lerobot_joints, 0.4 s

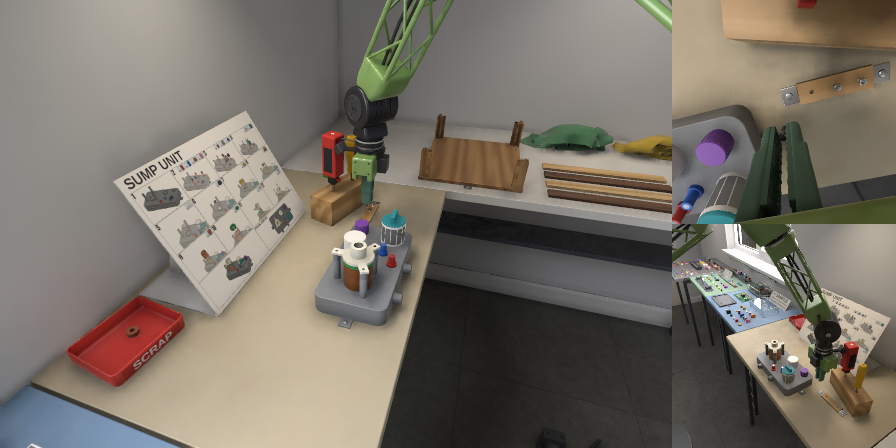R joints 14 53 96 0 31 -35, 891 -200 72, 1 0 -100, 37 -93 0, 8. Torso joints 761. Camera 387 480 546, 56 -63 -53, -75 -66 -2
{"j1.pos": 13.5, "j2.pos": 52.6, "j3.pos": 96.4, "j4.pos": 0.3, "j5.pos": 30.6, "j6.pos": -35.3, "grip.pos": 7, "t1.pos": 761.2}

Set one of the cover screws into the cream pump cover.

{"j1.pos": 9.4, "j2.pos": 47.5, "j3.pos": 105.5, "j4.pos": 0.2, "j5.pos": 27.0, "j6.pos": -31.2, "grip.pos": 0, "t1.pos": 761.2}
